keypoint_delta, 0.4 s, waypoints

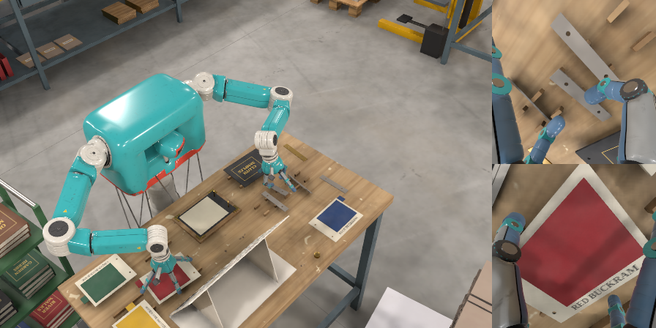R -331 1467 932, 1 100 -1, -63 1 78, 126, tips 0 -73 123, 96 0 108, 0 73 123, -97 0 108. L 61 1417 1314, 18 98 -7, -72 9 -69, 33, tips 0 23 111, 95 0 110, 0 -23 111, -95 0 110. Base. Camera 1494, -3 71 71, 100 4 0

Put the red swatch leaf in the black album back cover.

R499509500500500500501500501t500500500i500500500m500500500r500500500 L500500500497501497504500503t500500500i501500499m500501500r499500499 B500500500
